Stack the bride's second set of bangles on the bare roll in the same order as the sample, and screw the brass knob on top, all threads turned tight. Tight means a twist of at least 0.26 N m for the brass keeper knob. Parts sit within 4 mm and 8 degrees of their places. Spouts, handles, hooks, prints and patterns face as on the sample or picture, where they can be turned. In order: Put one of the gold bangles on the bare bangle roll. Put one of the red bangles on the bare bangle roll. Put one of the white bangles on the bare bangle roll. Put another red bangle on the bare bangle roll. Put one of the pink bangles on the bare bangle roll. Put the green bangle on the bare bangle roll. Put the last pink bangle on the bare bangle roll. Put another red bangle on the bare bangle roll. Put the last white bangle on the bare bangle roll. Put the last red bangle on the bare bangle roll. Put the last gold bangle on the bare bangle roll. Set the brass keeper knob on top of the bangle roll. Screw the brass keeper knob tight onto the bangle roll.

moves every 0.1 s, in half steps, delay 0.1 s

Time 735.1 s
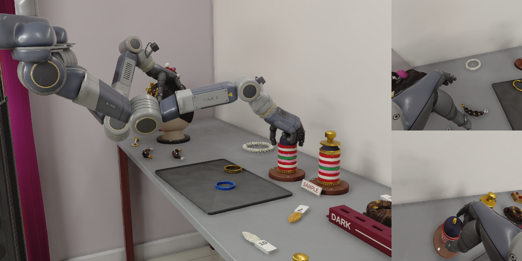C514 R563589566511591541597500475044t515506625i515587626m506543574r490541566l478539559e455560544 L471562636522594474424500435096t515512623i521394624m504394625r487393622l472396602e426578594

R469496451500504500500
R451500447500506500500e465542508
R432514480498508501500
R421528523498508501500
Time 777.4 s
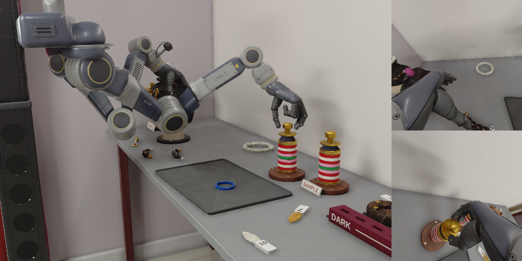C514 R563575568499600501599501488039t515520624i524574626m506574625r490540563l478540558e472565566 L479562643527594479439500420096t515512623i521394624m504394625r487393622l472396602e430577594

R497500499500398500500r500500502
R497498499500398500500r500500502l501499501
R498498501500398500500e550462461
R498498501500398500500t500505500i500494500m500495500
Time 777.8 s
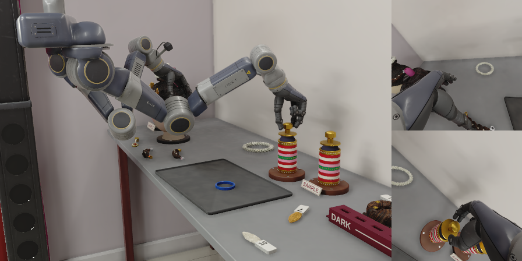C514 R563575567500600500581500559039t515520624i524574626m506574625r490540566l479539560e478564559 L479562643527594479439500420096t515512623i521394624m504394625r487393622l472396602e430577594

R497498499501398502500
R497498499501408502500i500494500m500495500
R496498500502432499500t500504501i500494500m500495500
R495498503502462499500t500503500i500494500m500495500
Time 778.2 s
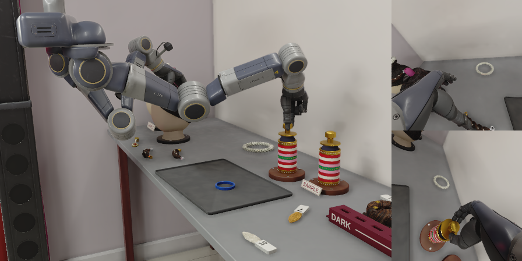C514 R564575568500600500523500597029t515524624i524567626m506569626r490540566l479539560e490552549 L479562643527594479439500420096t515512623i521394624m504394625r487393622l472396602e430577594

R496498502500490500500t500504500i500493500m500494500
R496498502500510500500t500500499i500499500m500494500
R496498500500526500500i499500499m500497500
R497500499500544500500t501508498i499494498m500498498l500500499
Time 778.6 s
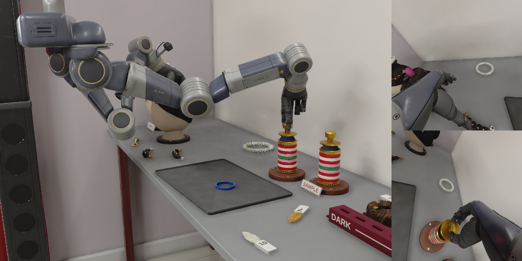C514 R563575568500600501519499598024t514524625i524564626m506563626r490540566l479539560e492549546 L479562643527594479439500420096t515512623i521394624m504394625r487393622l472396602e430577594

R499500498498572501500t502514497i499491498m500496497r500500497l500500497e460548544
R497500499498594501500m500495497l501500497
R498498501500602500500t502513497m500494498r500500497
R498498501500602500500t503514497i498491497r500500497l501501497
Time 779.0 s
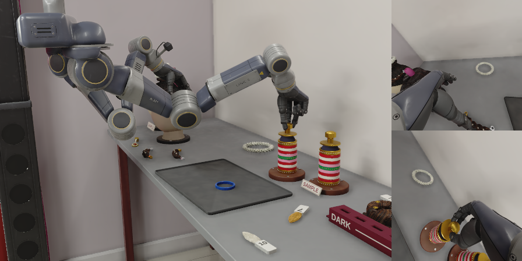C514 R564575568500600500569500572022t514526624i525563626m506563625r490540563l479539557e483559555 L479562643527594479439500420096t515512623i521394624m504394625r487393622l472396602e430577594

R497500499500602500500t504516496i498490497m499493497
R497500499498602501500t504517496r500500497l500500498
R498500501498602501500r500501497l500500498e474496537
R498500501497604499500l500500498
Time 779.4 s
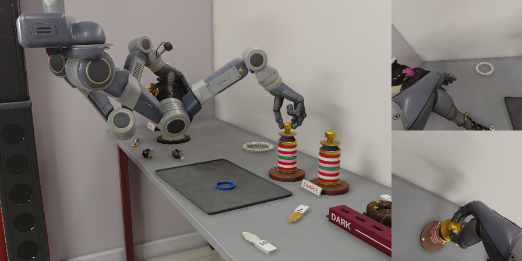C514 R564575567500600501600500504021t514527624i525563626m506563625r490540560l479540554e474566563 L479562643527594479439500420096t515512623i521394624m504394625r487393622l472396602e430577594

R498500501498604501500
R498500501498602501500t504517496r500501498l500501498
R498500501500602500500
R497500499500592500500
